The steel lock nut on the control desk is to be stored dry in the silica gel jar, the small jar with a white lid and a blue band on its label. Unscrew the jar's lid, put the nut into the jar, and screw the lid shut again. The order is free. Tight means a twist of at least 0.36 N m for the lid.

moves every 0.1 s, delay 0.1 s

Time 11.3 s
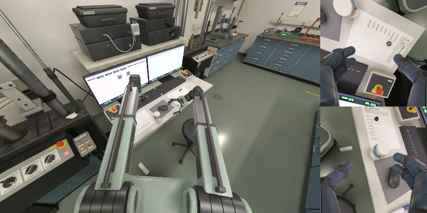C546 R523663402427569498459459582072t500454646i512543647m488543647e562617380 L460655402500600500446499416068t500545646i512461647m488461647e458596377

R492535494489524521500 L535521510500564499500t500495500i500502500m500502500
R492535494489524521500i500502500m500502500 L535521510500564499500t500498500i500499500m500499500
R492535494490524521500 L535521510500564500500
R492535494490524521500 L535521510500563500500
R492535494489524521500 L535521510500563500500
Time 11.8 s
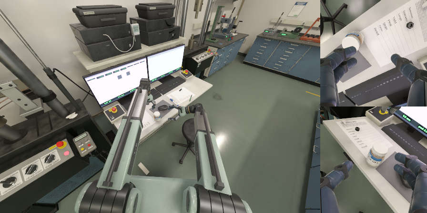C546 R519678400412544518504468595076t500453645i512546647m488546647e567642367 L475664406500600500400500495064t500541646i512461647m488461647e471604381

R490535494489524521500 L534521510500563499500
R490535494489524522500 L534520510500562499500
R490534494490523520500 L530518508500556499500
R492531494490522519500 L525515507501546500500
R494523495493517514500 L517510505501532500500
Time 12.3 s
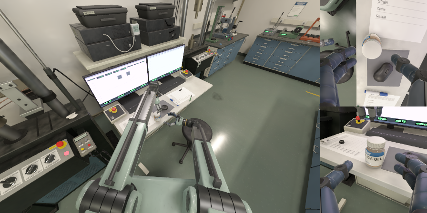C546 R514692399413521544543491590077t500452645i512546647m488546647e564666352 L489673411500600499434500575064t500541646i512460647m488460647e483612386

R497513497
hold
hold
hold
hold
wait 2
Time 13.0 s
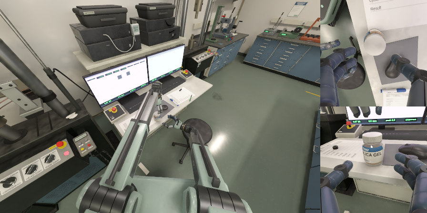C546 R514697398417515553554500584077t500453645i512546647m488546647e561674345 L492675412500600500451500587064t500541646i512460647m488460647e487614387

R499498500 L499498499
hold
hold
L500499500
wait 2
R492502504 L499505500
R484506509 L499512501
R473510516 L498519501
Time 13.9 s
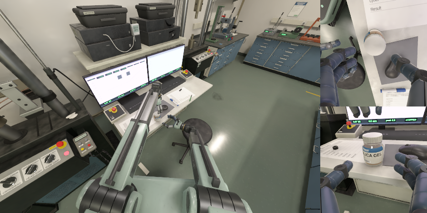C546 R513697398417515553554500584077t500453645i512546647m488546647e560674345 L492675412500600500451500587064t500541646i512460647m488460647e487614387

R467511520 L498523501
R464511522 L498524501
R465509521 L499523500
R469506519 L500520500
R474504516 L500518500
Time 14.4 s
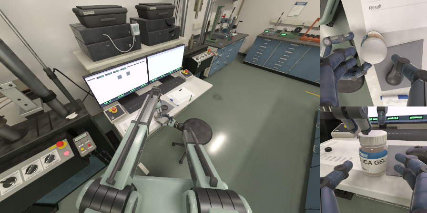C546 R501701405417515553554500584077t500453645i512546647m488546647e549679353 L491684412500600500451500587064t500541646i512460647m488460647e486622388

R483502511 L500512500
hold
hold
Rt500505500i500495500m500495500 Lt500495500i500505500m500505500
hold
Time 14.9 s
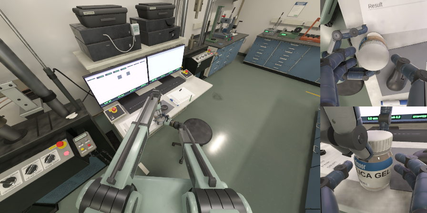C546 R492703411417515553554500584077t500453645i512546647m488546647e543680357 L491690412500600500451500587064t500541646i512460647m488460647e486626388

Ri500495500m500495500 Lt500495500i500505500m500505500
Rt500505500i500495500m500495500 Lt500495500i500505500m500505500
Rt500505500i500495500m500495500 Lt500495500i500505500m500505500
Ri500495500m500495500 Lt500495500i500505500m500505500
Rt500505500i500495500m500495500 Lt500500499i500501500m500501500
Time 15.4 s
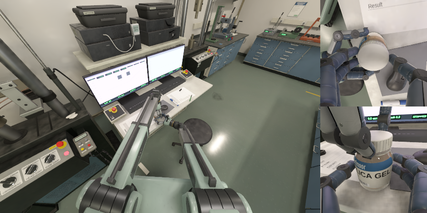C546 R492703411417515553554500584063t500459646i512540647m488540647e543680357 L491690412500600500451500587052t500535646i512466647m488467647e486626388

Ri500497500m500497500 Lt500490498i500507499m500507499
Rt500514498i500490499m500490499 Lt500480495i500514497m500514497
Rt500523495i500482497m500482497 Lt500472492i500520495m500520495
Rt500526493i500480496m500480496 L500499500500499500500t500474492
Rt500527492i500478495m500478495 L500499500500492500500t500474491i500522494m500521494
L500499499500483500500
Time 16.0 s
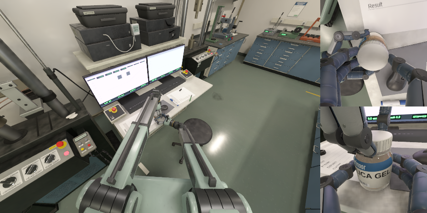C546 R492703411417515553554500584058t500463645i512538647m488538647e543680357 L491690412500600500451500587048t500532645i512468647m488468647e486626388

Rt500526493 L500498499500470500500
L499498499500458500500
L500498500500446500500
L500498500500438500500i500519495m500522494
L500498500500433500500
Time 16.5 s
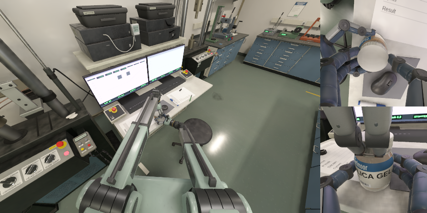C546 R492703411416515552552500585057t500464645i512538647m488538647e544680358 L491690412500600500418500557047t500532645i512469646m488468647e486626388

L499498499500432500500
L499498499500432500500
L500498499500432500500
L500498500500432500500
L500498500500432500500
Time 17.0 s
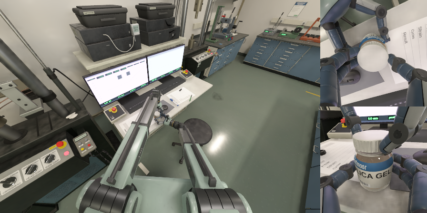C546 R492703411416515553553500585057t500464645i512538647m488538647e543680357 L491690412500600500407500462047t500532645i512469646m488468647e486626387

L500498499500432500500
L500498499500433500500
L500498499500433500500
L500498499500433500500
L501498499500432500500
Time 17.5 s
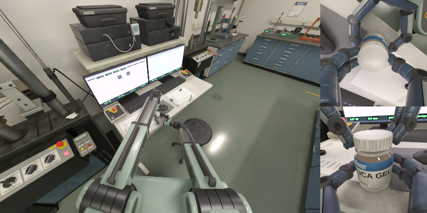C546 R492703411417515553554500584057t500463645i512538647m488538647e543680357 L491690412500600500482500402047t500532645i512469646m488468647e486626387

L501498499500432500500
L501498500500432500500
L500498500500433500500
L500498500500433500500
L500498500500433500500
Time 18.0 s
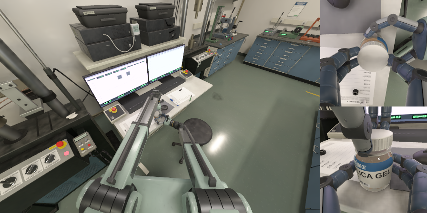C546 R492703411417515553554500584057t500463645i512538647m488538647e543680357 L491689412500600500573500432047t500532645i512469646m488468647e486626387

L500498500500432500500
L500498500500432500500
L500498500500432500500
L500498500500434500500
L500498500500438499500
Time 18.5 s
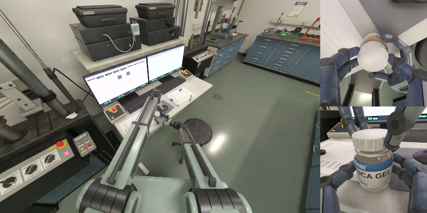C546 R492703411417515553554500584057t500463645i512538647m488538647e543680357 L491689412500600500597500525047t500532645i512469646m488468647e487626387

L500498500500445499500
L500498500500456500500
L500499500500467500500
L500497500500480500500
L500493499
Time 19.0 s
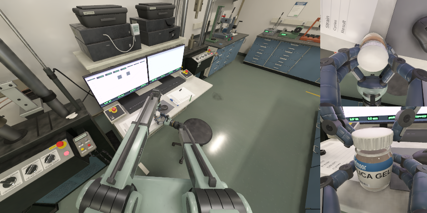C546 R493703411417515553554500584057t500463645i512538647m488538647e543680357 L491689412500600500553500585047t500532645i512469646m488468647e486625388

L500489499
L500487499
L500490500
hold
hold
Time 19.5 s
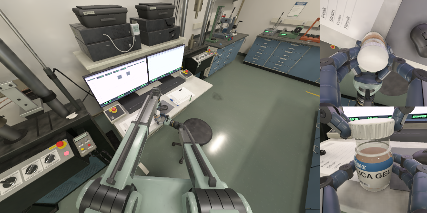C546 R492703411417515553554500584057t500463645i512538647m488538647e543680357 L491685412500600500545500589047t500532645i512469646m488468647e486622387

hold
L496495498500499500500
L489492495500498500500
L474494490500495500500
L460500485500493500500
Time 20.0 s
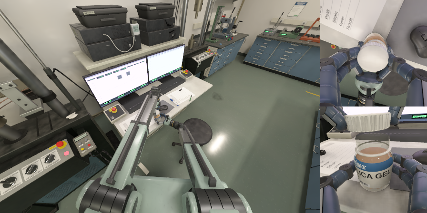C546 R492703411417515553554500584057t500463645i512538647m488538647e543680357 L489684411500600500544500590047t500532645i512469646m488468647e485621387

L449510481500490500500
L447521480500490500500
L459536484500492500500
L476547490
L490548496
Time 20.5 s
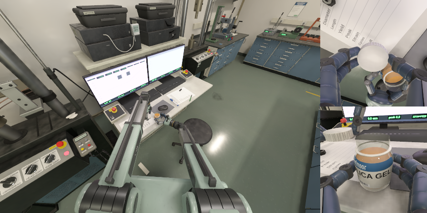C546 R493703411417515553554500584057t500463645i512538647m488538647e544680357 L470692404501600500533500595047t500532645i512469646m488468647e469626379

L497541499500500501500
L499530500
L500522499t500481495i500515497m500517496
L500513499t500493499i500505499m500506499
Lt500501500i500499500m500499500
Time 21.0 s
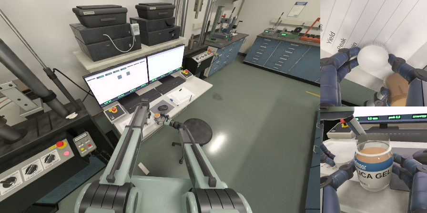C546 R492703411417515553554500584057t500463645i512538647m488538647e543680357 L469707403500600500532500595047t500532645i512469646m488468647e467640379

Lt500503500i500497500m500497500
Lt500505500i500495500m500495500
Lt500506500i500493500m500493500
Lm500496500
Li500497500
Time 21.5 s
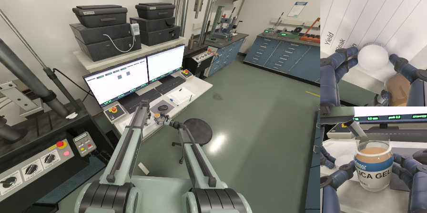C546 R492703411417515553554500584057t500463645i512538647m488538647e543680357 L469708403500600500532500595057t500538645i512464647m488463647e467642379

Lt500501500
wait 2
L500489500
L499480499t500494500i500506500m500506500
L493474496t500488500i500512500m500512500
L486475492t500488500i500512500m500512500
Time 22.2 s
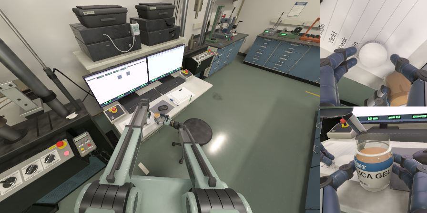C546 R492703411417515553554500584057t500463645i512538647m488538647e543680357 L468705403500600500532500595058t500538646i512463647m488463647e467639379

L475483487500501500500t500495500i500503500m500504500
L467493482500502500500t500493499i500506499m500506499
L461500479500502500500t500496500i500505500m500505500
L459502477500502500500t500492498i500507499m500507499
L459503477500502500500t500499500i500502500m500503500
